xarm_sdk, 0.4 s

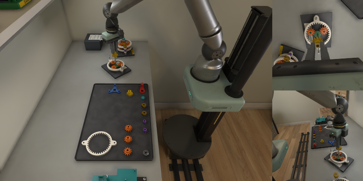R 565 -92 134, 0 0 -100, 76 65 0, 13. Base. Camera 441 762 662, 0 -71 -71, -100 0 1
arm.set_servo_cartesian([565.1, -91.8, 134.4, 179.9, 0.3, 130.6])
arm.set_gripper_position(103)
base.move(0.0, 0.0, 0.0)

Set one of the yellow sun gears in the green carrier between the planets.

arm.set_servo_cartesian([564.3, -91.0, 129.2, 179.9, 0.3, 131.5])
arm.set_gripper_position(0)
base.move(0.0, -0.1, 0.0)
